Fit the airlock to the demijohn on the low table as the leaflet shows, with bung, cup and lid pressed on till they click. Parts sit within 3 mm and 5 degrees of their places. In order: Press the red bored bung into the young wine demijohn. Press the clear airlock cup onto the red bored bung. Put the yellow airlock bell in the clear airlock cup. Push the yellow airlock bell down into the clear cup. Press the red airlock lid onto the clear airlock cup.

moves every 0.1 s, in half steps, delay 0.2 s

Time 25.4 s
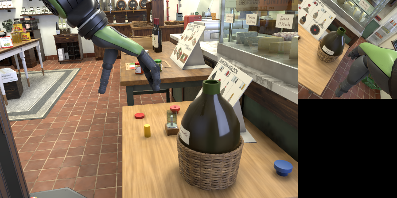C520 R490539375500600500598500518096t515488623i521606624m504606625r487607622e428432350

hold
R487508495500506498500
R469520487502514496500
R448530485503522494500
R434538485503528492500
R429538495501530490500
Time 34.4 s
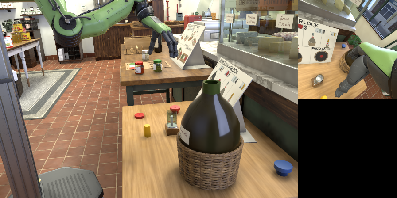C520 R515538476500600500578500437096t515488623i521606624m504606625r487607622e437512451

R500502500 B500500500
R500512500e500512500
R500526500e500526500
R500538500e500540500
R500546502e498544500
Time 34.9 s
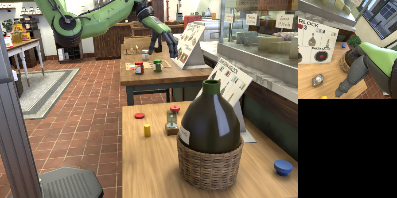C520 R515540475500600500578500437096t515488623i521606624m504606625r487607622e436514451

R500556502e496548500
R498556502e496548500
R498552500e498548500
R500546500e500546500
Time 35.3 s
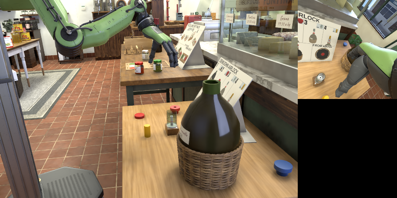C520 R515550475500600500578501437096t515488623i521606624m504606625r487607622e436524451

R500548500e500546500
R500546502e500546500
R500546502e500546500
R500546502e500546500
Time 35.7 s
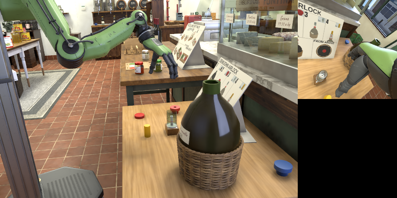C520 R515560475500600500578500437096t515488623i521606624m504606625r487607622e436534451

R500548500e500546500
R500546500e500546500
R500546500e500546500
R500540502e502544502
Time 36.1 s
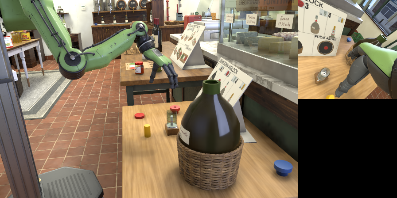C520 R515570475500600500578500437096t515488623i521606624m504606625r487607622e436544451

R500530502e504538502
R500516502e504522500
R500504500
hold
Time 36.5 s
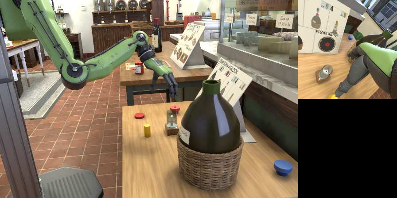C520 R515578476500600500578500437096t515488623i521606624m504606625r487607622e437552451

hold
hold
hold
Rr500499500
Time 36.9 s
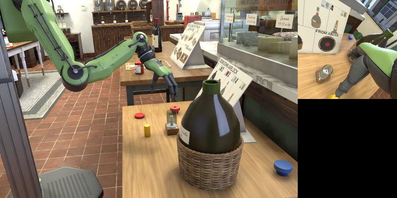C520 R515578475500600500578500437096t515488623i521606624m504606625r487607622e437552451

Ri501500500m501500500r500480501
Ri502500500r501448487
Rm502500500r502437457
Ri502500500r502457447
Rr502485460
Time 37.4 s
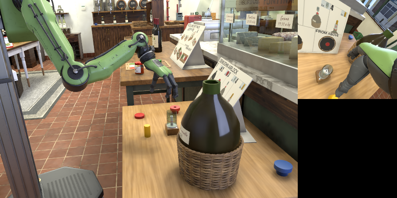C520 R515578475500600500578500437096t515488623i523605624m505606625r488555608e437552451

Rr501498486
Rr500500494
R500502504500498500500t500504501i500493501m500496500
R508510519502488500500t500512501i500485501m500488500
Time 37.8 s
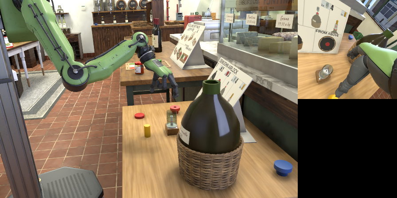C520 R515578476500600500578500437096t515488623i524605624m506606625r490540568e437552451

R516520537502478502500t500511501i500486501m500488500
R523528550502470502500t500513500i500489500m500488500
R526530558502466500500t500506500i500496500m500490500
R528536561502464500500t500506500i500497500m500495500
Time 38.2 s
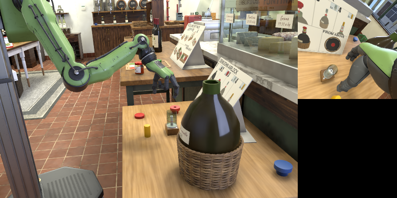C520 R518582482499600501586502449076t515500624i524590626m506594625r490540566e437554456

R533540565500464502500t500502500i500501500m501500500
R537548571500464502500t500513500i500495500m500497500r500500499
R538552577502464502500t500502500i500499500m500498500r501500500
R534552581502464500500t500513500i499494500m500492499r500500499
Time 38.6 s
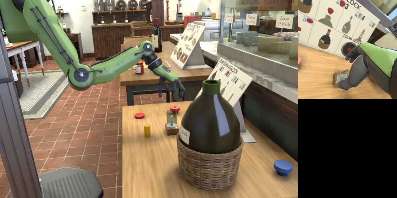C520 R525590495497600501596504473066t515507624i524587626m507589625r490540566e439556467

R529550584502464500500t500496500i500501500m500499500r500500501
R523548586500464498500m500501500
R519546591500466496500
R513540589502468496500
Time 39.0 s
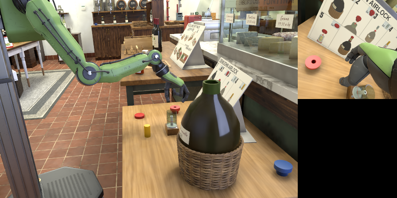C520 R532601512496600501600504498059t515511625i524585626m506585625r490540566e442556481

R508536584502470496500
R503530568499476494500
R501522550500482496500
R501512528500490498500
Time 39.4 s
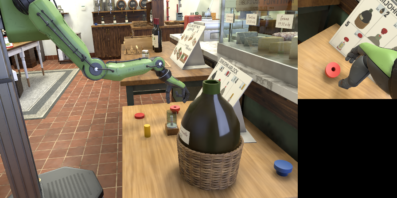C520 R534609530499600500598501521063t515508624i524586626m506586625r490540566e445553493

hold
hold
hold
R494510501
R490522501500498500500
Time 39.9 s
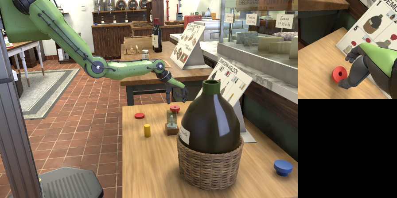C520 R535610533499600500597501524063t515508624i524586626m506586625r490540566e445553495

R492528501
R496524500
R498520500
R498518500
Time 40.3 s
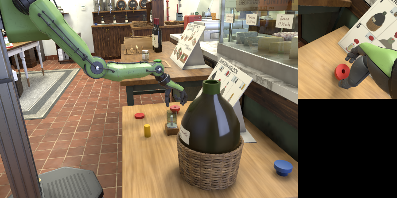C520 R533615533499600500597501525063t515508624i524586626m506586625r490540566e445553495

R500514500
R500510500500498498500
hold
R500504500500500500500
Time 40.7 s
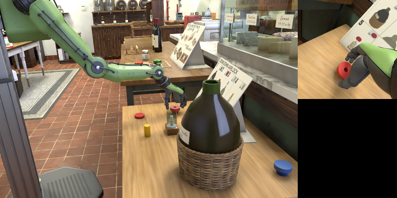C520 R533618533500600500597500526063t515508624i524586626m506586625r490540566e445553496

hold
Rt500508500i500493500m500492500
Rt500512500i500489500m500488500
Rt500512500i500489500m500488500
